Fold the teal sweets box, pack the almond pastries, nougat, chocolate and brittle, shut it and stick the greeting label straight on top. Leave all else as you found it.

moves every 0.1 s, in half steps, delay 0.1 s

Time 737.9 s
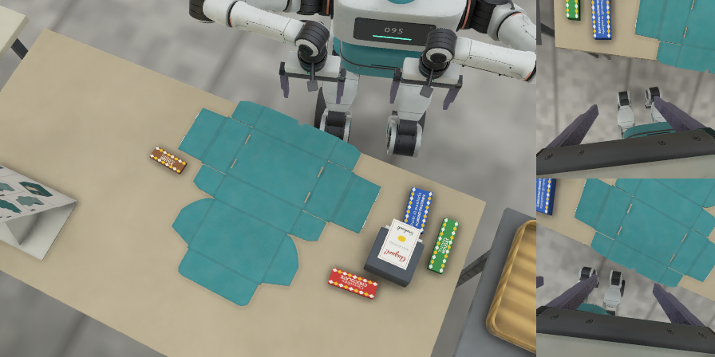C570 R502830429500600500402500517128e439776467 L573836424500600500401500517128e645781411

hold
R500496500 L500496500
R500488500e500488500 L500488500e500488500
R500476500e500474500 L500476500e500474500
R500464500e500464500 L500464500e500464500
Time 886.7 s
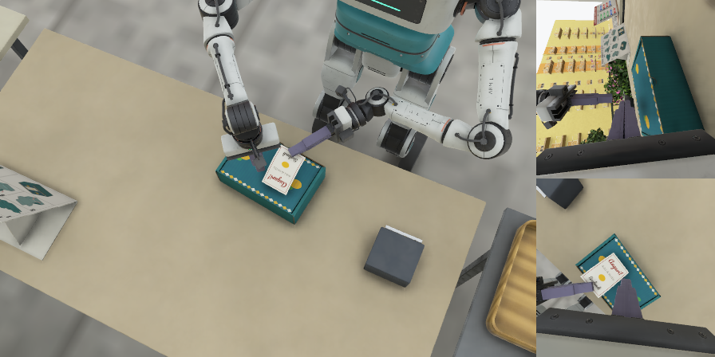C570 R467831379506600497402505479000e448768455 L484839393412514454508599514000e605807383

L471544519500502500500
L488546507
L497540503
L501524502
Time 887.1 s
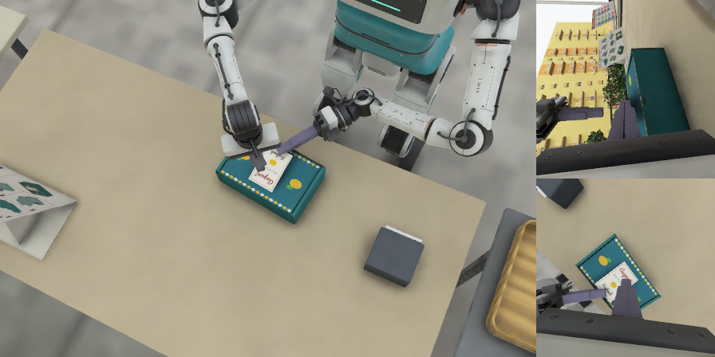C570 R467831379506600496402505479000e448768455 L477847396412513454508599513000e596813388

L502508499
hold
hold
hold
hold
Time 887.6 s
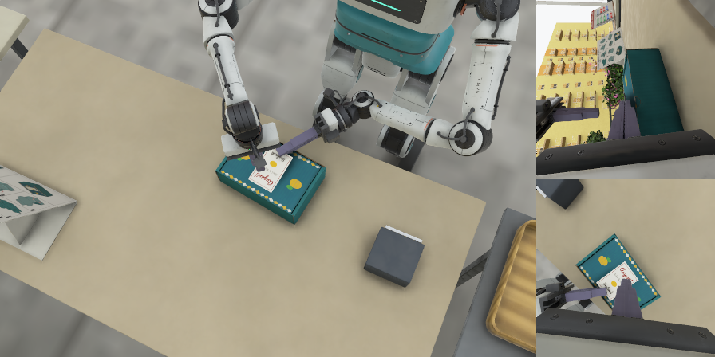C570 R467831379506600496402505479000e448768455 L478849396412514455508599514000e597814389

R500514500
R500530500
R500550500
R502566499
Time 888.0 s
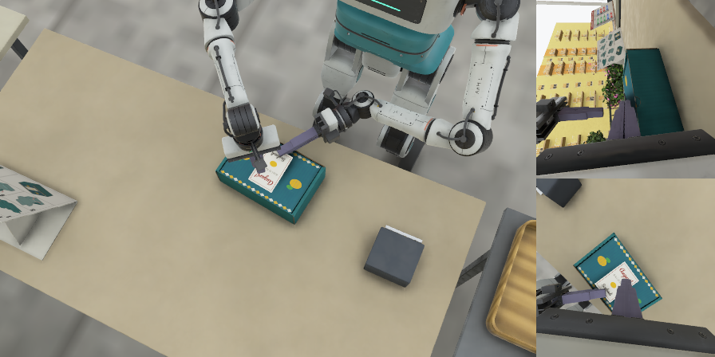C570 R467835379506600496402505479000e447770455 L478849396412514455508599514000e597814389

R502568499500498500500
R500562500e501526504
R500550500e501516502
R501540502
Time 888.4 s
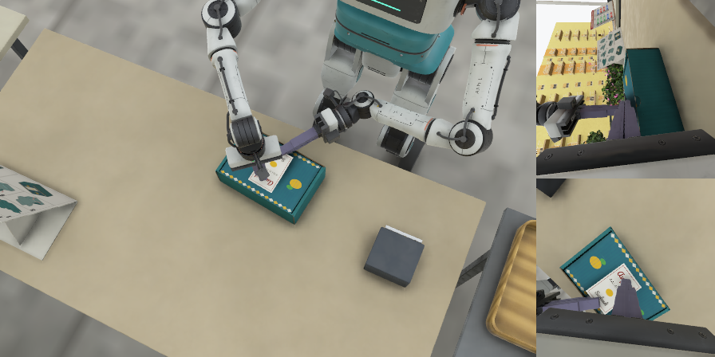C570 R467849379506600497403505478000e448777455 L478849396412514455508599514000e597814389

R500530500
R500524500
R500526500
hold
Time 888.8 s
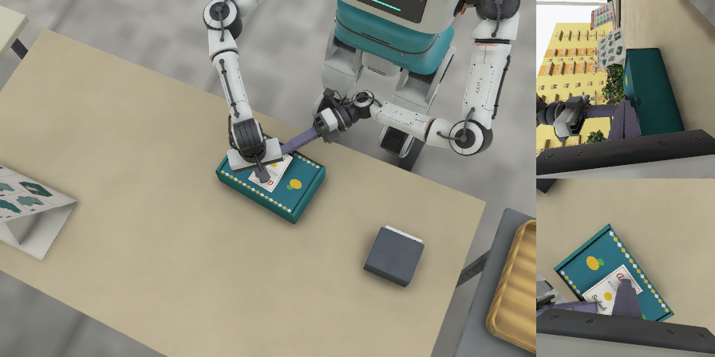C570 R467853379505600496403504478000e448779455 L478849396412514455508599513000e596814389

hold
R500526500499500498500 L500502500500500500512
hold
hold
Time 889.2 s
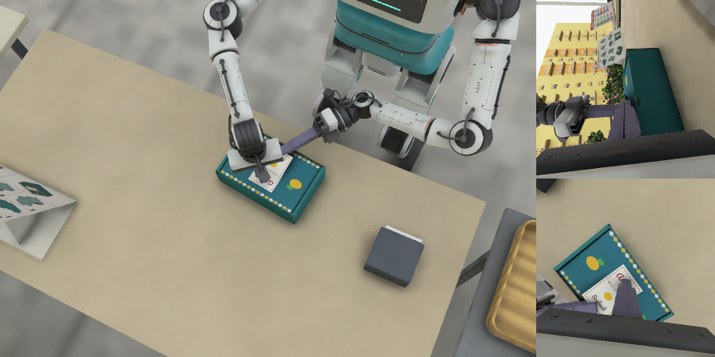C570 R467853379505600496403504478000e448779455 L478849396412513455508599513000e596814389

hold
hold
R500526500
hold
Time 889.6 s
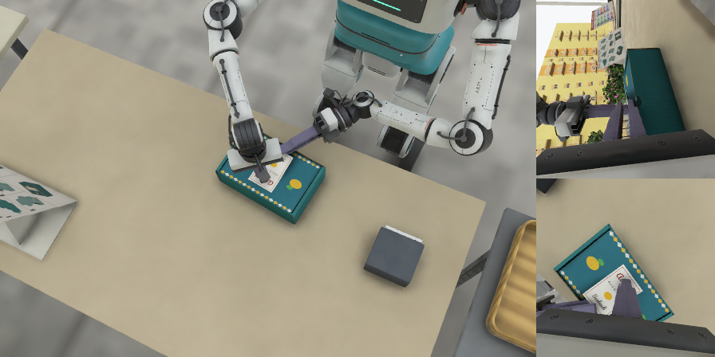C570 R467853379505600496403504478000e448779455 L478849396412513455508599513012e596814389

hold
hold
hold
L505502502e501492497
L515500507
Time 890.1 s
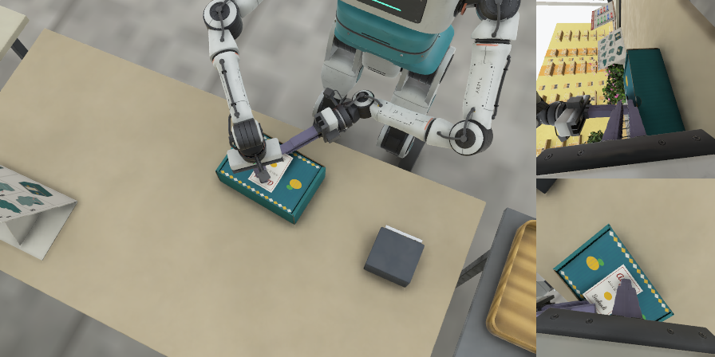C570 R467853379505600496403504478000e448779455 L478849396412513455508599513012e597814389

L529496509
L541488506
R501518502 L552482498
R501504502 L560474491
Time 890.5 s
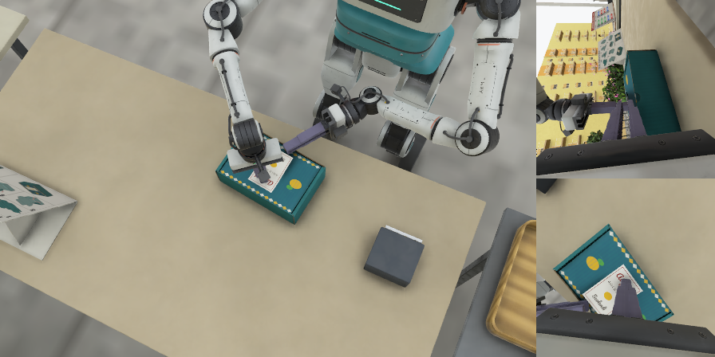C570 R467853379505600496403504478000e448779455 L484847399412514455509599513012e601813387

R506494511 L566468482500500500540e565468480
R517488528 L567466480500500500540e568462482
R524492536 L566464476500500500540e572460487
R521506535 L562462471500500500540e574456492
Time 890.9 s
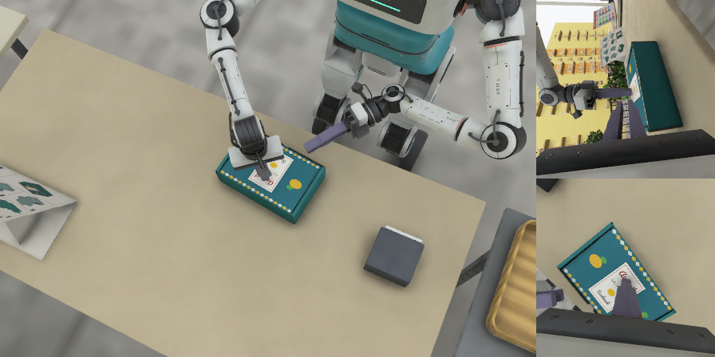C570 R469852382506600496403505478000e446778457 L499841395412514455509599514012e615807384

R515520524 L559464464500500500537e576452498
R506526511 L558464462e578450504
R503526503 L557464462e578452510
L555466463e576454517
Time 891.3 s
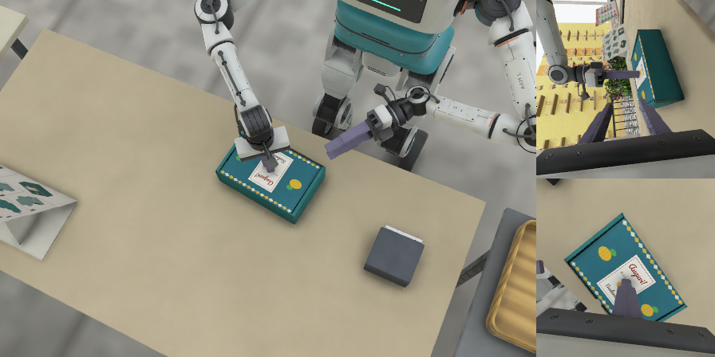C570 R472853387506600495403504478000e443779461 L512832388412515455509599514062e632796383

R501520504 L545472466e564460519
R502510506 L533480475e547472519
R505498509 L518486485e528484513
R510488516 Le510494505
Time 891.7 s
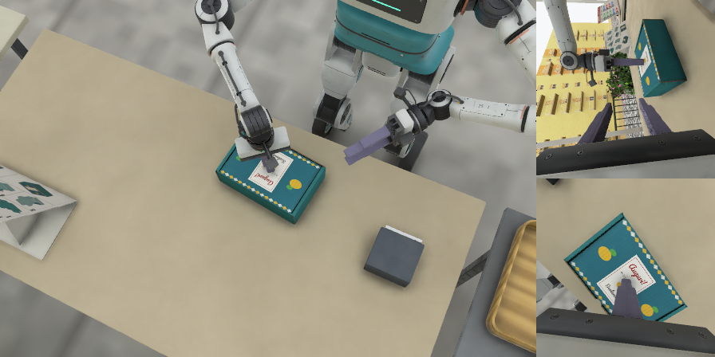C570 R472853387505600496403504478000e443779460 L523826382412515455509599514062e647788387

R515486522
R521492533
R521504533 L502502499
R515516522
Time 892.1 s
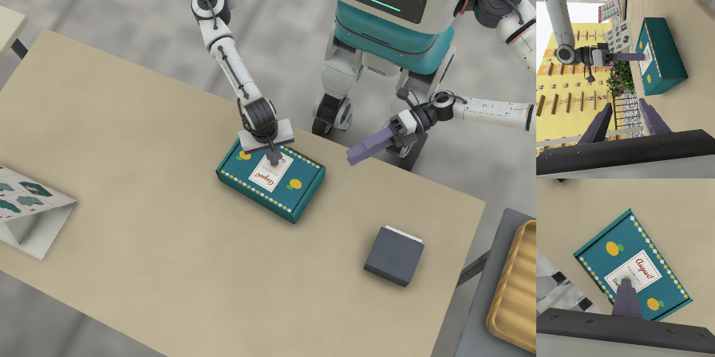C570 R475851392506600496403505478000e441778463 L523825381412514455509599514062e648787387

R507524512
R503526503
R503526501
hold
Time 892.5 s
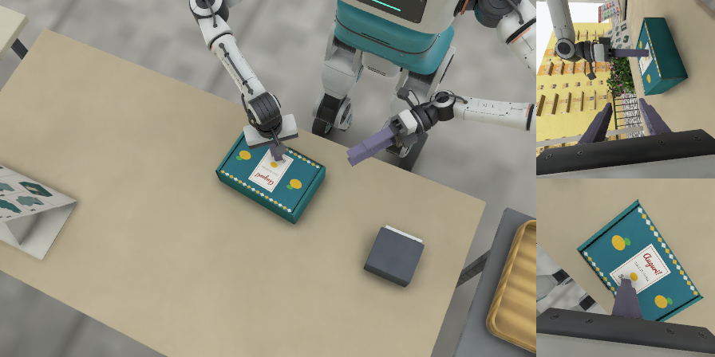C570 R477853395506600495403505478000e440779465 L524825381412514455509599514062e648787388

hold
hold
hold
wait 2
L496502495
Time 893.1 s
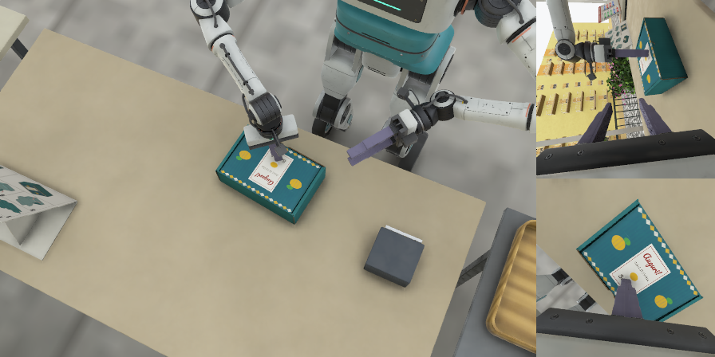C570 R477853395505600496403504478000e440779465 L524825381412514455509599514062e648787388

hold
hold
hold
R501510502
R501490502501500497540 L499502496
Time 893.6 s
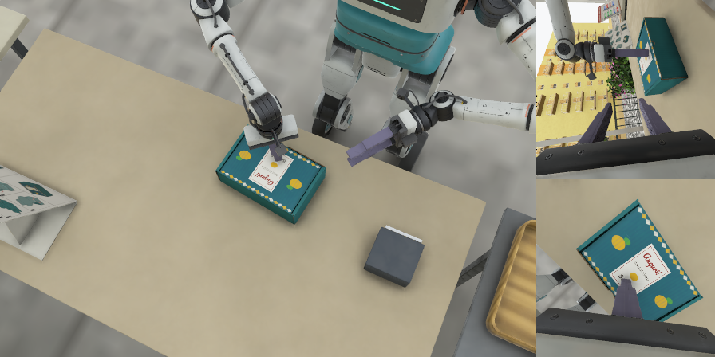C570 R477853395505600496403504478000e440779465 L523825381412514455509599514062e648787387

R496456506499500498540
R486426514498500501540e485460516
R467422531500500500540e476458532
R448432544502500499540e466466553
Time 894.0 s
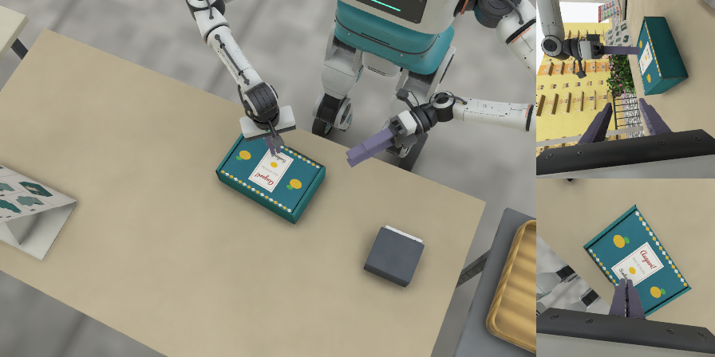C570 R475842398505600496403504478014e438775467 L523825380412514455509599514062e648787387

R437440555502500499540e466472564
R436442557500500500536
R439444554
R442450551
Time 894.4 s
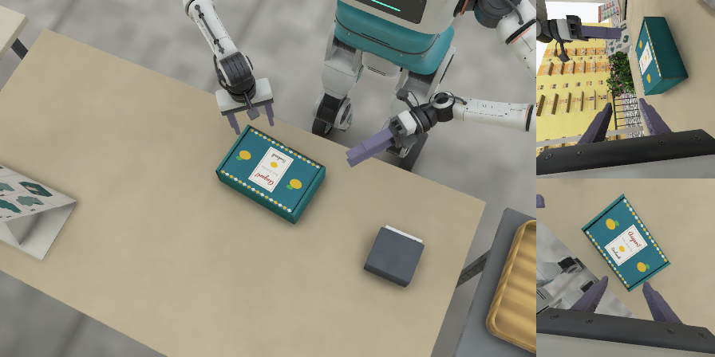C570 R461829410506600495402505478080e430769480 L523825380412514455509599514062e648787387

R457462539
R474476527
R485488512
hold
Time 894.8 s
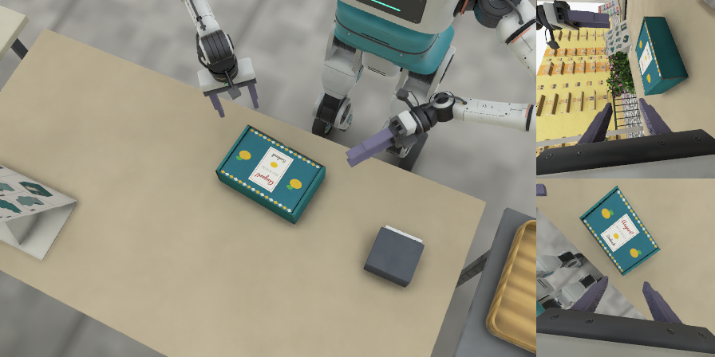C570 R453821417506600496403505478080e427766491 L523825380412514455509599514062e648787387

R500500500 L500500500
hold
hold
hold
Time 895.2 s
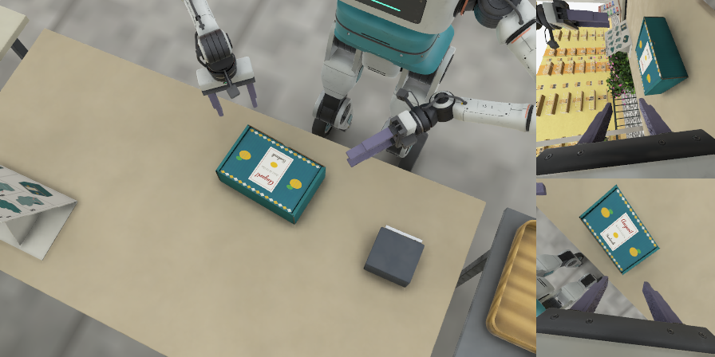C570 R453821418506600496403505478080e427766491 L523825380412514455509599514062e648787387

hold
hold
hold
hold
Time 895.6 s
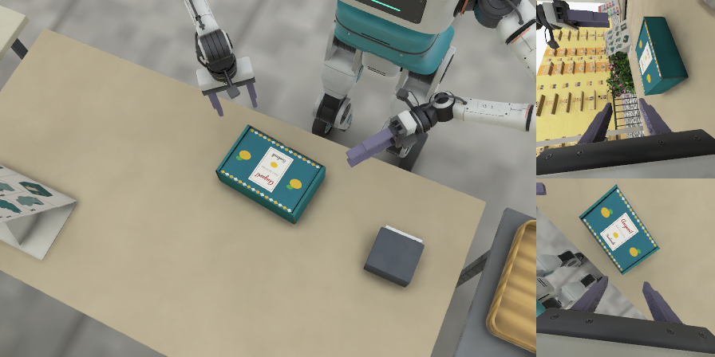C570 R453821418506600496403505478080e427766491 L523825380412514455509599514062e648787387

hold
hold
hold
hold
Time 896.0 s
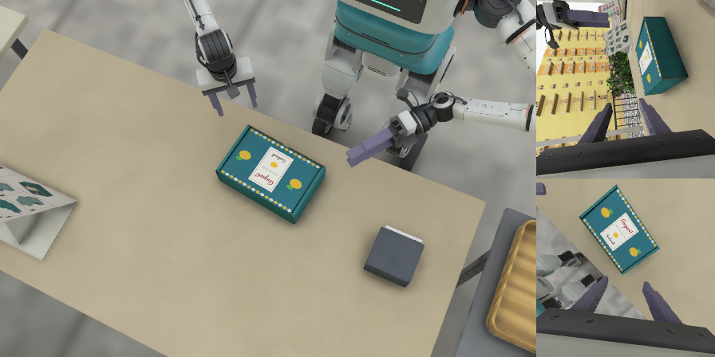C570 R453821418506600496403505478080e427766491 L523825380412514455509599514062e648787387

done
